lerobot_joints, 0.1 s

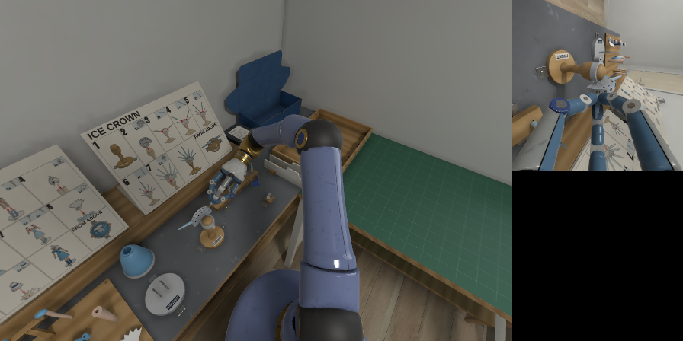R joints 16 55 27 81 28 88 -103, 464 182 137, -57 69 -44, 15 62 77, 4, tips 0 -10 146, 8 5 147, -10 6 147. Torso joints 502. Base. Camera 18 135 726, 67 -14 -73, -20 -98 0
{"j1.pos": 16.2, "j2.pos": 55.0, "j3.pos": 27.5, "j4.pos": 81.4, "j5.pos": 28.3, "j6.pos": 87.5, "j7.pos": -102.6, "grip.pos": 3, "thumb_x.pos": 0.0, "thumb_y.pos": -9.8, "thumb_z.pos": 146.3, "index_x.pos": 7.8, "index_y.pos": 5.1, "index_z.pos": 147.1, "middle_x.pos": -10.0, "middle_y.pos": 5.6, "middle_z.pos": 146.5, "t1.pos": 501.8, "forward.pos": 0.0, "left.pos": 0.0, "turn_left.pos": 0.0}

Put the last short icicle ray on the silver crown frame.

{"j1.pos": 16.9, "j2.pos": 54.5, "j3.pos": 27.7, "j4.pos": 83.2, "j5.pos": 29.1, "j6.pos": 86.2, "j7.pos": -103.3, "grip.pos": 0, "thumb_x.pos": 0.0, "thumb_y.pos": -6.1, "thumb_z.pos": 144.5, "index_x.pos": 2.9, "index_y.pos": 2.7, "index_z.pos": 144.8, "middle_x.pos": -5.3, "middle_y.pos": 2.9, "middle_z.pos": 143.6, "t1.pos": 501.8, "forward.pos": 0.0, "left.pos": 0.0, "turn_left.pos": 0.0}
